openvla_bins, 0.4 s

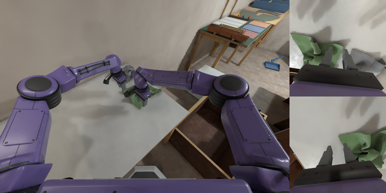R -15 35 675, 1 63 78, -67 -57 47, 36. L -158 -68 757, 8 57 82, -68 -57 46, 34. Base. Head 0 52. Camera 1427, 0 -62 -78

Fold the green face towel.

119 128 136 128 129 130 86 129 128 135 129 130 130 92 128 128 128 128 128
